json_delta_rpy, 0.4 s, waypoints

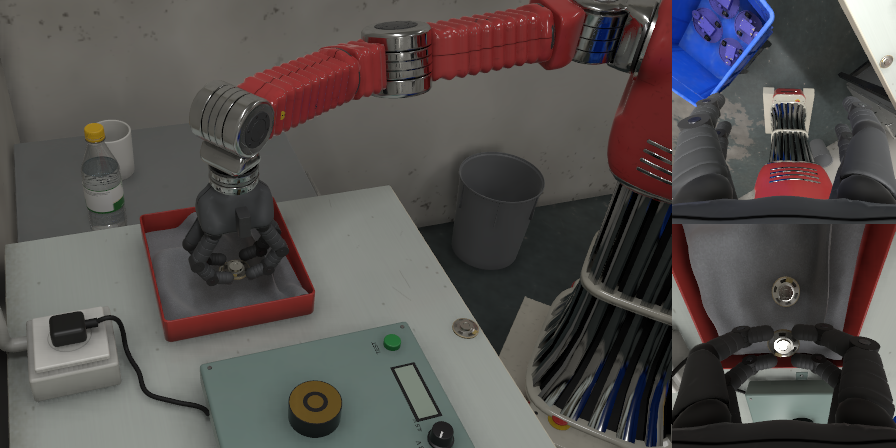R 672 -536 53, 0 0 -100, -71 70 0, 17, tips 18 -17 130, 18 16 130, -18 15 131, -18 -16 131. L 520 54 248, 0 0 -100, 0 -100 0, 126, tips 18 74 147, 18 -74 147, -18 -74 147, -18 74 147. Camera 1306 -129 762, -71 -30 -64, -44 90 6

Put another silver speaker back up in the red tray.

{"right": {"position": {"x": 0.2, "y": 0.2, "z": -17.1}, "rotation": {"roll": -0.1, "pitch": 0.0, "yaw": 0.0}, "grip": 0.01, "thumb": {"thumb_x": 0.0, "thumb_y": 4.7, "thumb_z": -2.4}, "index": {"index_x": 0.0, "index_y": -8.0, "index_z": -3.9}, "middle": {"middle_x": 0.0, "middle_y": -7.8, "middle_z": -3.7}, "ring": {"ring_x": 0.0, "ring_y": 8.8, "ring_z": -4.1}}, "left": {"position": {"x": 0.2, "y": 0.0, "z": -0.2}}}
